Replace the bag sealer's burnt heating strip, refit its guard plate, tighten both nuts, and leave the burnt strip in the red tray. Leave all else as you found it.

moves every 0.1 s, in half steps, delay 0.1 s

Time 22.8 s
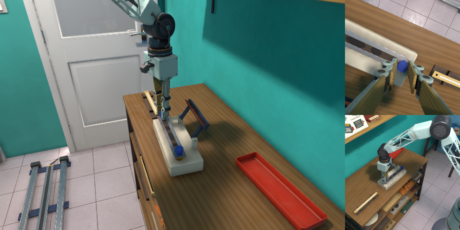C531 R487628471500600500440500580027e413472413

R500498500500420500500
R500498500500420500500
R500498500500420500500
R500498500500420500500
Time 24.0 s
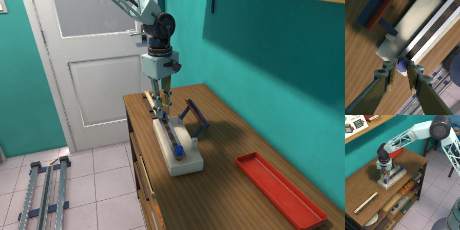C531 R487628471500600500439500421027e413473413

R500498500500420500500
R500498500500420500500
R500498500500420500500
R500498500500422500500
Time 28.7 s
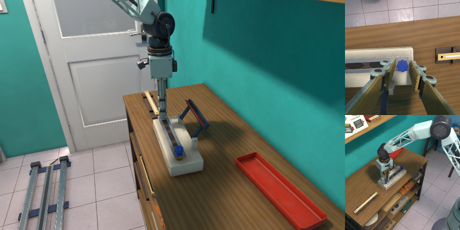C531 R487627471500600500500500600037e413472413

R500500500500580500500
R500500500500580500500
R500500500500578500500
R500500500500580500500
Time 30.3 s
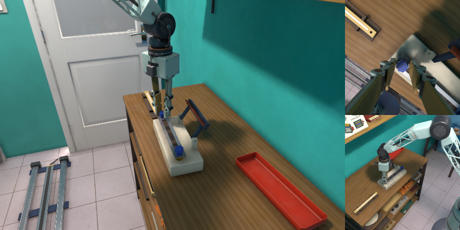C531 R487627471500600500575500434037e413472413

R500500500500498500463
hold
hold
hold
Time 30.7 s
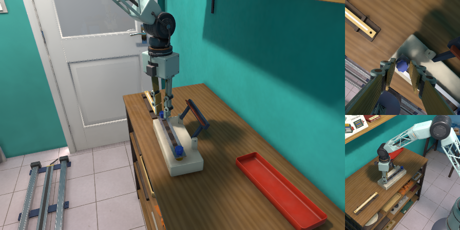C531 R487627471500600500576500435033e413472413

R500500500
hold
hold
hold
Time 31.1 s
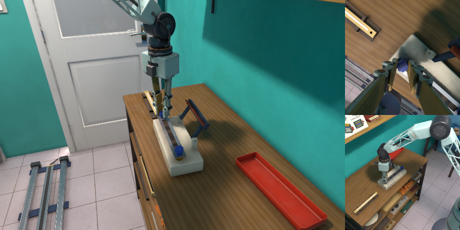C531 R487627471500600500576500435027e413472413

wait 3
R500502500
hold
hold
R500502500500470498500
R500502500500440498500
R500500500500426500500
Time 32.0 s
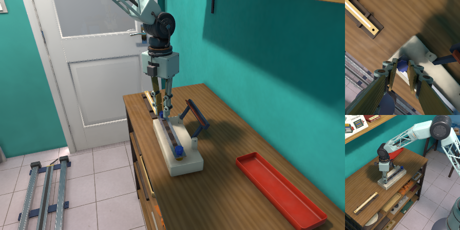C531 R487627471500600500585500447027e413472413

R500500500500422500500
R500500500500420498500
R500500500500420500500
R500500500500420500500
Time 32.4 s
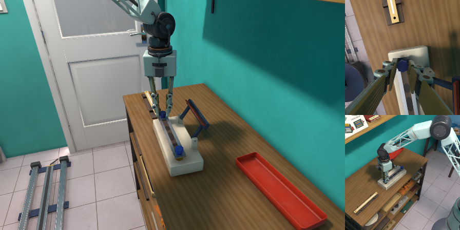C531 R487627471500600500600500503027e413472413

R500500500502420500500
R500500500500420500500
R500500500500420500500
R500500500500420500500
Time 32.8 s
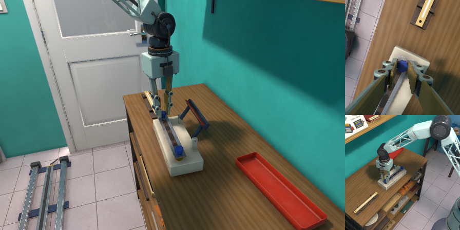C531 R487627471500600500580500560027e413472413

R500500500500420500500
R500498500502420500500
R500498500502420500500
R500498500500420500500
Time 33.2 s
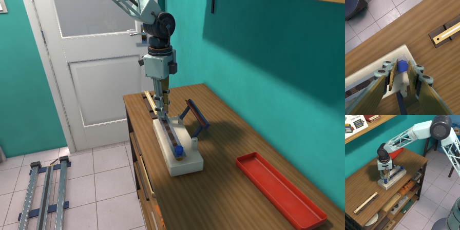C531 R487627471500600500531500595027e413472413

R500498500502420500500
R500498500502420500500
R500498500500420500500
R500498500502420500500
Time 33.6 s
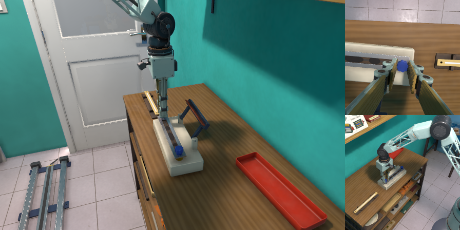C531 R487627471500600500471500596027e413472413

R500498500502420500500
R500498500500420500500
R500496500500420500500
R500496500500420500500
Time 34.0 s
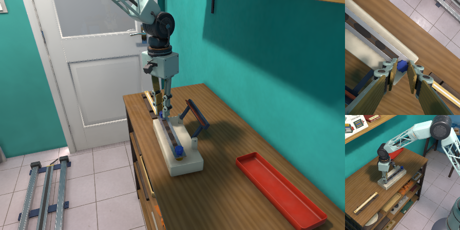C531 R487627471500600500421500561027e412472413

R500496500500420500500
R500496500500420500500
R500496500500420500500
R500496500500420500500
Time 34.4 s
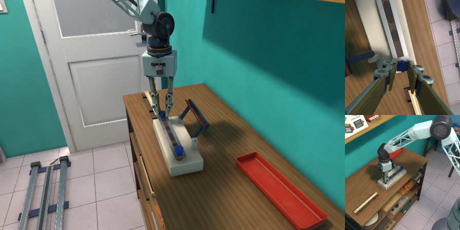C531 R487627471500600500400500505027e412472413

R500496500500420500500
R500496500500420500500
R500496500500420500500
R500496500500420500500
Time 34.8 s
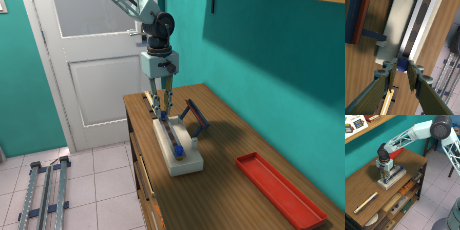C531 R487627471500600500415501447027e412472413

R500494500500420500500
R500494500500420500500
R500494500500420500500
R500494500498420500500
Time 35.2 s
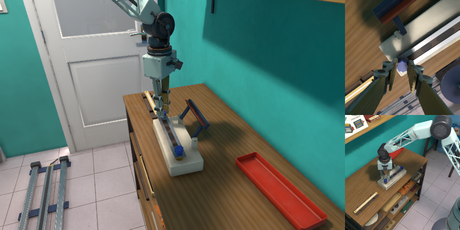C531 R487627471500600501461501408027e412472412

R500494500500420500500
R500494500500420500500
R500494500498424500500
R500494500498430500500
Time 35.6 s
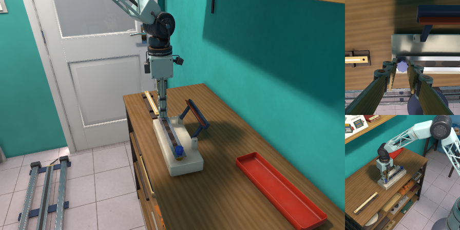C531 R487627471500600500520500402027e413472412

R500494500500456498500
hold
R500498500500498500500
hold
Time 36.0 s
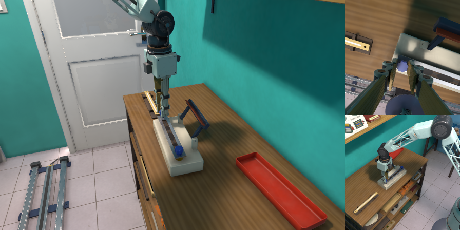C531 R487626471501600501545500411027e412472412

hold
R500494500
R500486500500502500500
R503476506500508500500
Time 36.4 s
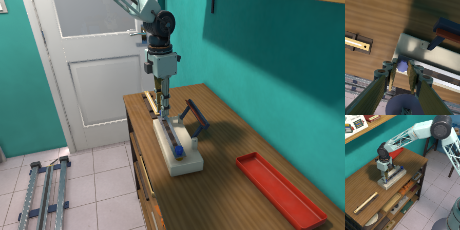C531 R488625471500600500545500411027e412472412

R506472513500518500500
R514482528498536500500
R520494544498556500500
R528504557500568500500
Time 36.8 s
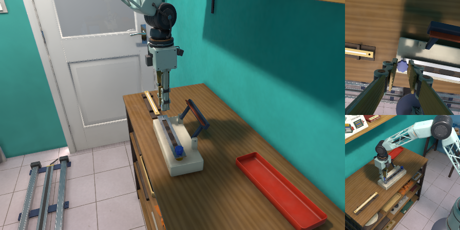C531 R490620476500600500526500403027e412472413

R528504561502576500500
R528504561502578498500
R530504561502578498500
R528506557502576498500
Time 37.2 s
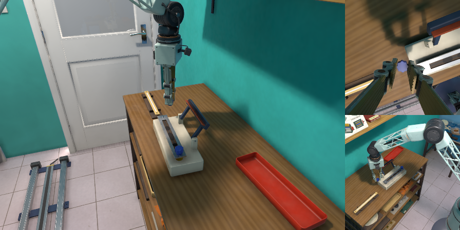C531 R496621489499600499469499405027e417479421

R525512549502576498500
R517520536502578498500
R511528525504578497500
R506536513504576497500
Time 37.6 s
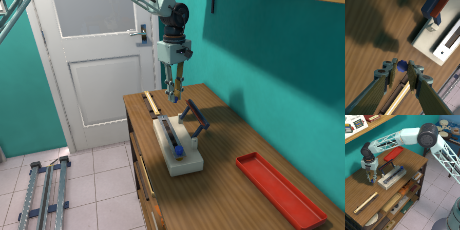C531 R500624498499600499421499438027e421487428

R503540506502576498500
R500544502500578500500
R500544502500578500500
R500542500502574500500
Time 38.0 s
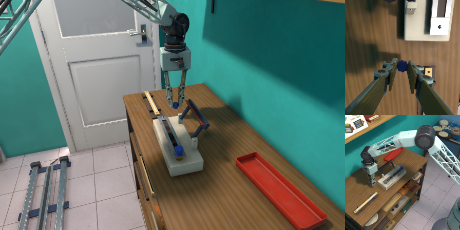C531 R501633500500600500400500492027e424491431

R498540498502570500500
R500534498500560500500
R500528500500548500500
R500522502500534498500
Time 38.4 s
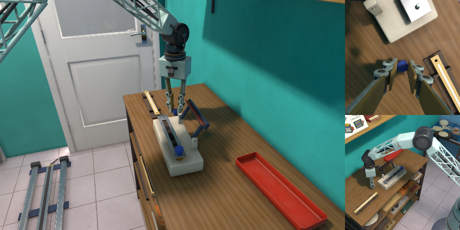C531 R501642500499600500409500541027e426494433

R500518500500520498500
R500516500500510500500
R500514500
hold
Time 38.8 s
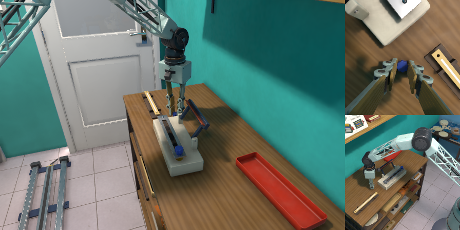C531 R501645500500600500415500553027e427496434

hold
R500502500500500500515
hold
hold
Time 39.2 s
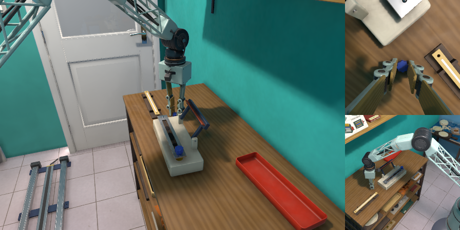C531 R501646500500600500415500553030e427496434

hold
hold
hold
R500490500500510500500
R500476500500520500500
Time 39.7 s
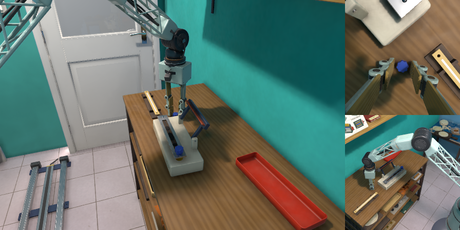C531 R501646500500600500416500554042e427496434

R500460500500532500500
R500448500500544500500
R500432498500558500500
R497422496500570500500
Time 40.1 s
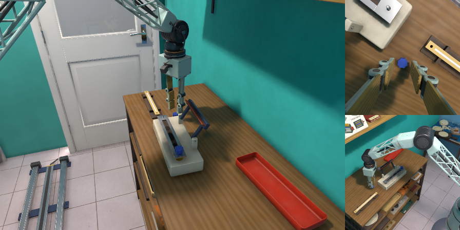C531 R501636500500600500434500575042e425493432

R490428487500576502500
R481440476500578502500
R470462458498580502500
R458478443498580502500
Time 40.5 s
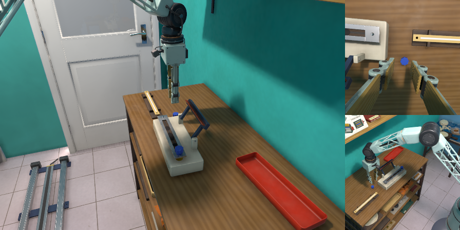C531 R498622496501600501486499599042e420484427

R455492431498580500500
R454496423498580502500
R469500419498580502500
R487502415498580502500
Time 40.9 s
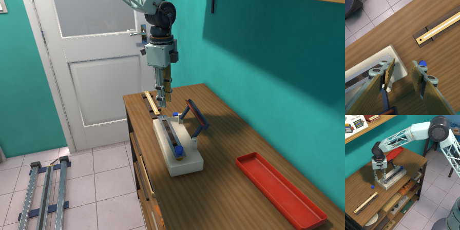C531 R488620481501600501545499589042e412474417

R505500415498580502500
R519500411498580502500
R525500410498580502500
R525502410498582502500
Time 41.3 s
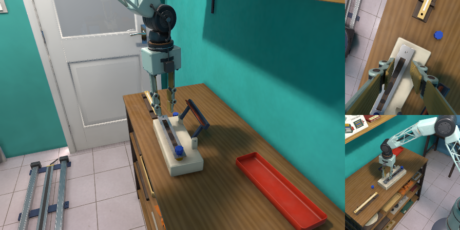C531 R490620462501600501588499547042e410468406

R527500410498580502500
R525500410496580503500
R525500410496580501500
R525500412496578501500
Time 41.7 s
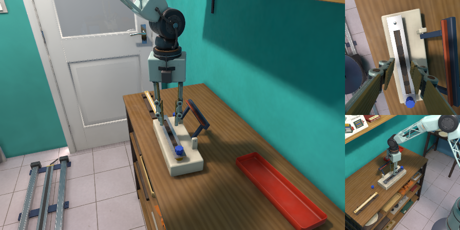C531 R495620442500600501599501486042e413466396

R523500416498574500500
R522500422498568498500
R519500433496560499500
R515500444496552501500
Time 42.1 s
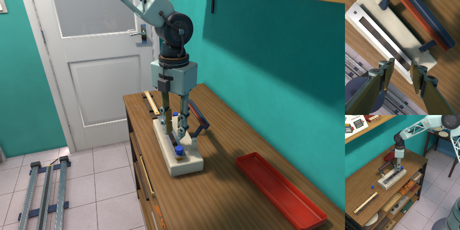C531 R500620424500600502578501437042e414464387

R512502454496542501500
R509498462498532498500
R507498477498520498500
R504500485498512500500
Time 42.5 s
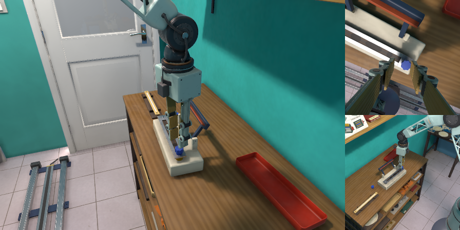C531 R503620415500600501556501417042e415463382

R503502494498506500500
R501500496498504500500
hold
hold
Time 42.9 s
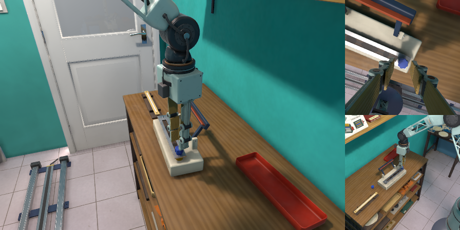C531 R503620413500600500551500414042e416463381

hold
R500512500
R500522498
R500528498
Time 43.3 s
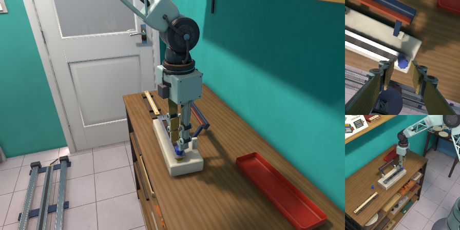C531 R503622413500600500552500414042e416464381

R500526498
R502522500
R500516500
R498508500
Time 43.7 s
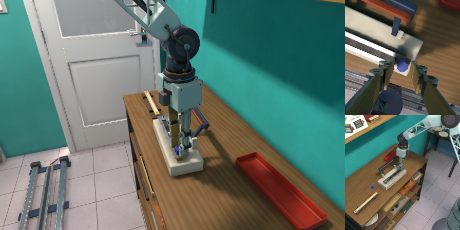C531 R504627413500600500552500414042e419466382

hold
hold
R500500500500500500460
R500500500500500500460
R500500500500500500460
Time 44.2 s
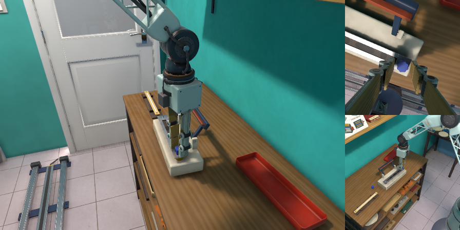C531 R503628413500600500552500414042e420466382

R500500500500500500468
R500500500
hold
hold
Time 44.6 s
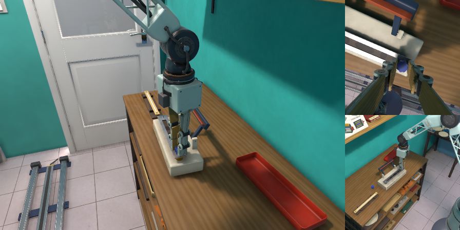C531 R503628413500600500552500414027e420466382

hold
R500500500500470500500
R500500500500440500500
R500500500500426500500
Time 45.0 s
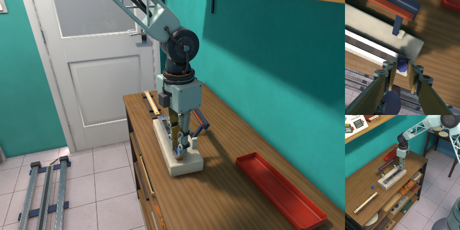C531 R503628413500600500559500419027e420466382

R500500500500422500500
R500500500500420500500
R500500500500420500500
R500500500500420500500
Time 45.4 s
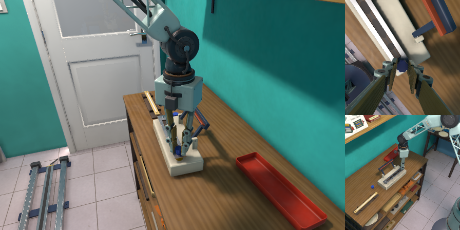C531 R503628413500600500594500465027e420466383

R500500500500420500500
R500500500500420500500
R500500500500420500500
R500500500500420500500
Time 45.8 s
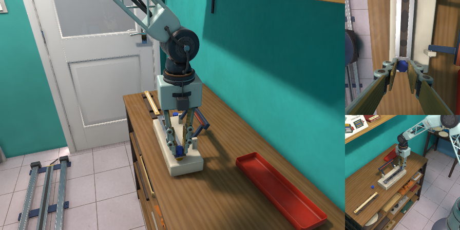C531 R503628413500600500597500525027e420466383

R500500500500420500500
R500500500500420500500
R500500500500420500500
R500500500500418500500
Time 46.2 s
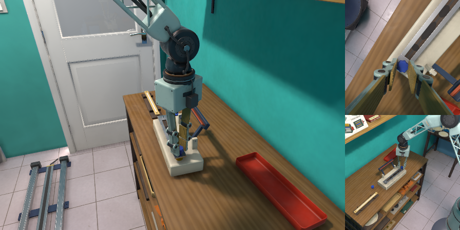C531 R503628413500600500565500576027e420466383

R500500500500420500500
R500500500500420500500
R500500500502420500500
R500500500502420500500
